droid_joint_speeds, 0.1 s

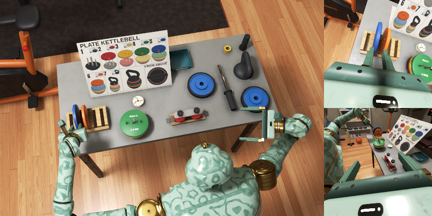R joints 66 51 32 143 -92 109 -29, 343 -219 268, 43 85 -29, 90 -37 24, 110. L joints 106 85 -62 109 -118 82 -4, 592 442 145, 70 -11 -71, -10 -99 5, 24. Torso joints 134. Base. Camera 13 229 1462, 38 -12 -92, -31 -95 0

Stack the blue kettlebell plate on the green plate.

[-0.01, 0.00, 0.00, 0.00, -0.01, 0.00, -0.01, 0.00, -0.02, 0.00, 0.00, -0.03, 0.02, -0.05, -0.04, 0.78, 0.000, 0.000, 0.000, 0.00]
